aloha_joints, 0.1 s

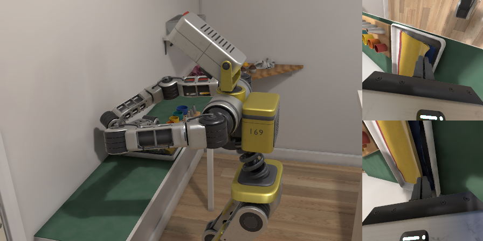R joints 88 -3 -107 54 -103 102 -124, 527 -82 35, 5 -56 -83, -1 83 -56, 2. L joints 86 21 -104 110 79 -43 95, 354 -89 36, 2 -56 -83, -3 83 -56, 2. Torso joints 385. Base. Camera -254 1364 856, 31 -86 -40, -95 -32 -4
[1.509, 0.359, -1.813, 1.925, 1.372, -0.748, 1.650, 0.02, 1.529, -0.055, -1.870, 0.943, -1.795, 1.781, -2.170, 0.02, 0.385, 0.000, 0.000, 0.000]

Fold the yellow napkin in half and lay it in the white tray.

[1.508, 0.359, -1.814, 1.925, 1.371, -0.747, 1.651, 0.04, 1.529, -0.055, -1.870, 0.943, -1.795, 1.781, -2.170, 0.04, 0.385, 0.000, 0.000, 0.000]
